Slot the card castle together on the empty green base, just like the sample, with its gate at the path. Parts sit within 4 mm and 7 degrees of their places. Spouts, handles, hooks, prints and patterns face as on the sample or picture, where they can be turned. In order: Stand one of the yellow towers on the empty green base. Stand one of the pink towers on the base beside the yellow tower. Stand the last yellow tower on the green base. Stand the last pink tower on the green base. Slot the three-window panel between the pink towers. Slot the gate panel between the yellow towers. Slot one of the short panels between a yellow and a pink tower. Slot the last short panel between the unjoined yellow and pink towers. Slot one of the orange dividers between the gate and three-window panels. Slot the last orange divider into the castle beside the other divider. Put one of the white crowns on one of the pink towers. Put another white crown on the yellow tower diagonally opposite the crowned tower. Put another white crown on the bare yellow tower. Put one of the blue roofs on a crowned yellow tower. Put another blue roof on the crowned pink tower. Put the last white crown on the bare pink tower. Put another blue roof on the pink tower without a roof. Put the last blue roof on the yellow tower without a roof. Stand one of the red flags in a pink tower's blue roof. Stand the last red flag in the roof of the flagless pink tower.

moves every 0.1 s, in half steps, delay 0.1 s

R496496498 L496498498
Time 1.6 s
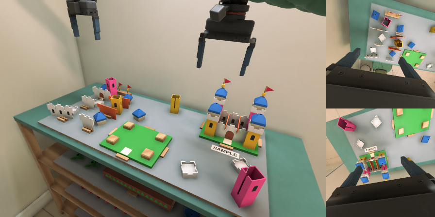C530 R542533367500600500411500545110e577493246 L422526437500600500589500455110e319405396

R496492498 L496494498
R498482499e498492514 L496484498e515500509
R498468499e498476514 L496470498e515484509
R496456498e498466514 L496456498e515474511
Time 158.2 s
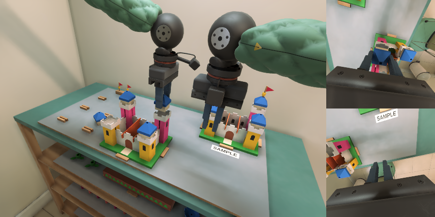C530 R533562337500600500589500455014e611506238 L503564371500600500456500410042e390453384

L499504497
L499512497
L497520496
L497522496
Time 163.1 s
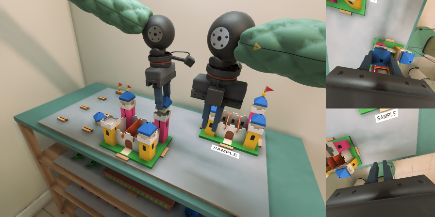C530 R533562337500600500589500455014e611506238 L504565370512599494456500410042e383457383

hold
hold
L499500497
L499502497
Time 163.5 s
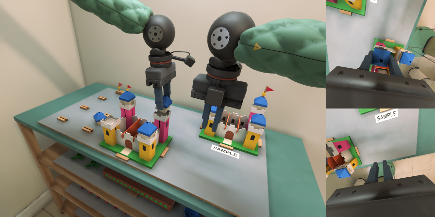C530 R533562337500600500589500455014e611506238 L504565370512599494456500410042e383457383

L498504499
L498506499
L499504497
hold
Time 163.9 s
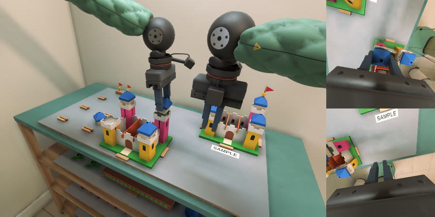C530 R533562337500600500589500455014e611506238 L504567370512599494456500410042e383458383

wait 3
L498500499
L498502499500498500500
L498506499
L498510499
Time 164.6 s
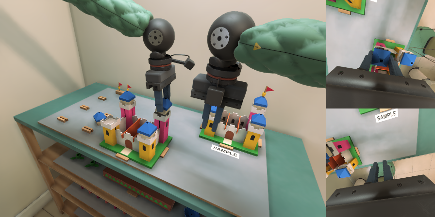C530 R533562337500600500589500455014e611506238 L504567370512599494456500410042e383458383

L499512497
L501512498
hold
hold
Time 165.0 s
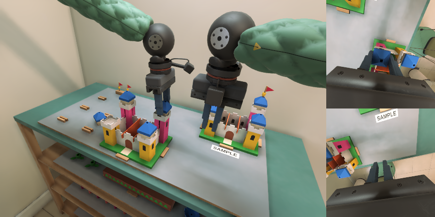C530 R533562337500600500589500455014e611506238 L504570370512599494456500410042e384460383

hold
R499498497500500500540 L499500497500500500511
R499498497500500500540 L499498497
R498496499500500500540
R498496499500500500532
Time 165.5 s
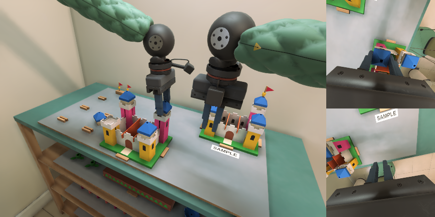C530 R533562337500600500589500455015e611506238 L504571370512599494456500410042e384460383

hold
L499492497
L498480499
R499496497 L498464499
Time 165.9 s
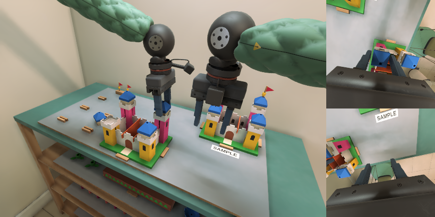C530 R533562337500600500589500455056e611506238 L504570370512599494456500410053e384460383

R496482498 L496446503e500472504
R487470500500502500500 L491436509
R457466506500506500500 L475444535501500503500
R423470515500508500500 L456464566
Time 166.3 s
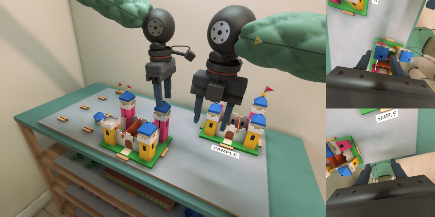C530 R532559337499600500589500455056e611505239 L503560371512599494456500410053e381454383

R391484526500512500500 L439482593501500503500e458488496
R371500535500516500500 L428496607502500505500e460492495
R366512541500518500500 L424508615504498506500e471498495
R371520545501516498500 L426514611504498506500e476502495
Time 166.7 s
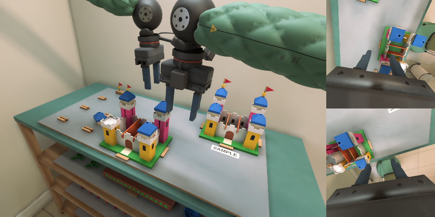C530 R510556342499600500585501447056e599512254 L491556390509600495456500410053e371449382

R374524552501516498500 L428516612504500506500e486512496
R382524558500518500500 L429520610505500509500e493514497
R386528564502518501500 L429522608506500507500e504520500
R392530571502516501500 L432524607504500506500e509524500
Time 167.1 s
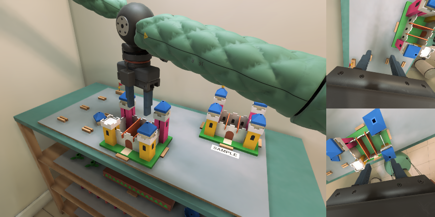C530 R482561354500600499577499436056e577520272 L475560416504600498457499410053e364449381

R396530580502516501500 L431524609e512524499
R403534585502518501500 L432526607503500504500e516530499
R408538587502516501500 L431528605e522536499
R416542591502516501500 L434532604e534542503
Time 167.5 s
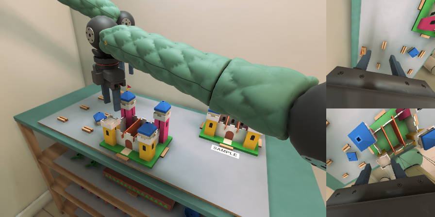C530 R461568370500600499569499428056e551523287 L461566437501600498457499410053e363453380

R427544590503514499500 L441532598e545548503
R441548578503512499500 L448534582e550552501
R459550558504510502500 L461536564e555552499
R480552533 L475538539e557554500
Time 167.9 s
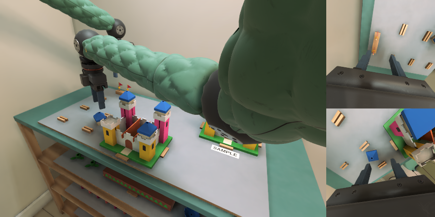C530 R441580392500600499559499420056e527521298 L445575463500600499457499410053e367460380

R495540515502502501500 L490528517
R503524504 L499518502
R505512498 L502508496
R502506496 L502504496
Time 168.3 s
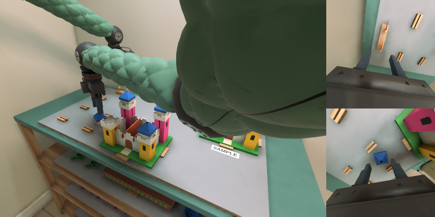C530 R438589397500600499557499418056e519522299 L441582469500600499457499410053e371465380

hold
hold
hold
hold
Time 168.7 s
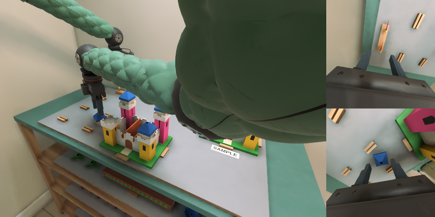C530 R438591396500600499557500418056e519522299 L441583469500600499457499410053e372466380

hold
hold
R502496496 L502494496
R504496495 L503492495
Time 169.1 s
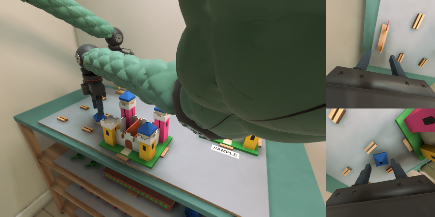C530 R438591397500600499557500418056e519522299 L441583469500600499457499410053e372466380

R504496495
hold
hold
R502506496 L504506495502502501473
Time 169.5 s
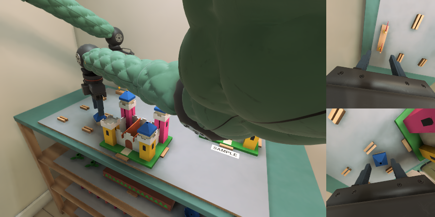C530 R438591396500600499557500418056e520522299 L442583468500600499457499410053e372466380

R502516496503500499500 L508520493
R502530496 L507540494500502500500
R502536496 L502550496
R502530496 L499542497e551548491
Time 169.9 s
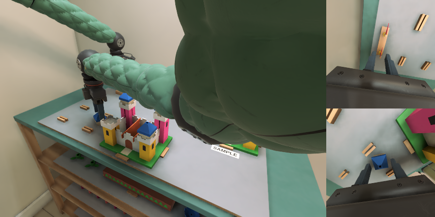C530 R438596396500600500557500418056e519523298 L443590468500600500456500410026e374470380

R501518498 L500524496e545534494
R499506497 L502508496
hold
hold
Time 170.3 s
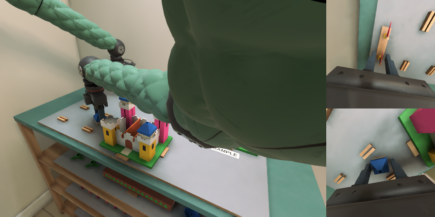C530 R438600396500600500557500418056e517524297 L443596468500600500456500410026e378474379

hold
hold
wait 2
R501496498500500500484
hold
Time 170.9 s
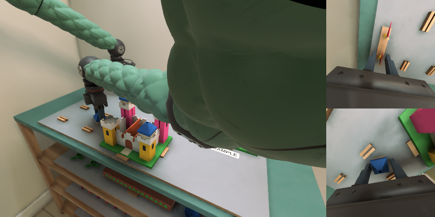C530 R438600396500600500557500418056e517524297 L443596468500600500456500410026e378474379

hold
R502496496
R502488496
R502472496
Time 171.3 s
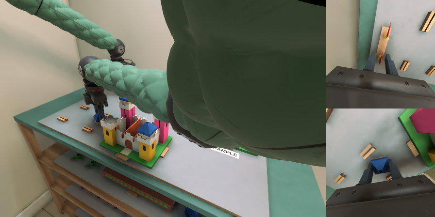C530 R439600396500600500557500418042e517524297 L443596468500600500456500410026e378474379

R504448491500498500500
R511420481500492500500
R525402461500484500500
R540396439500476500500
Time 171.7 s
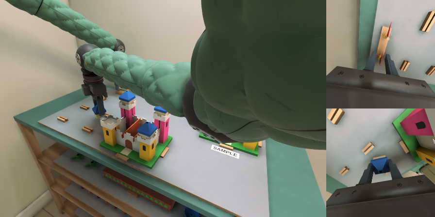C530 R440587393500600501561500421042e523522298 L443596468500600500456500410026e378474379

R553406423500468500500
R559422413498464499500e589490475
R559438413498462499500e584492471
R550458422497466501500
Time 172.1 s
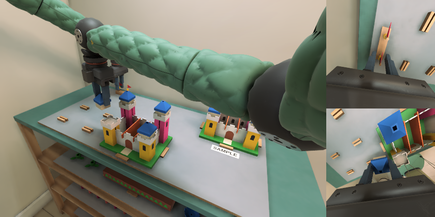C530 R452568377500600501578501438042e545520293 L443596468500600500456500410026e378474379

R540480437497474501500
R529506456498482499500
R517522473498488499500
R506524487
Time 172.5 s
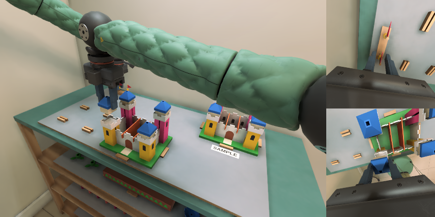C530 R460567365500600501588500453042e558519287 L443596468500600500456500410026e378474379

R502516496
R501508498 L500494496
hold
hold
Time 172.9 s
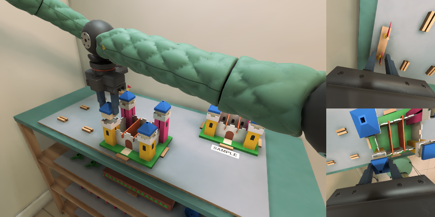C530 R460570365500600500589500454042e559520286 L443596468500600500456500410026e378474379

hold
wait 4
R499504497
R499512497
R501520498
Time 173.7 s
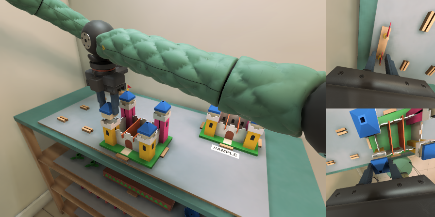C530 R460571365500600500589500454042e559521286 L443596468500600500456500410026e378474379

R501522498
R502520496
R500512496
R499504497
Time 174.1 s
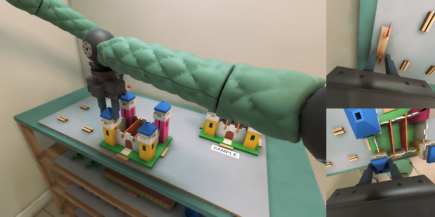C530 R460576365500600500589500454042e558522285 L443596468500600500456500410026e378474379

hold
hold
R501498498502500501540 L501496498502500501484
R501498498502500501540
R502498496500500500540
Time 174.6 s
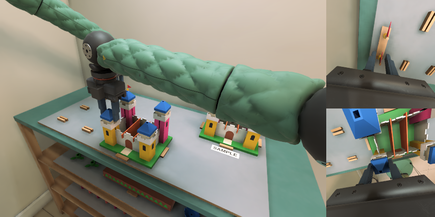C530 R460576365500600500589500454042e558522284 L443596468500600500456500410026e378474379

R500496496500500500540
R499494497502500501537
R501492498 L500490496
R502480496500500500500 L500478496
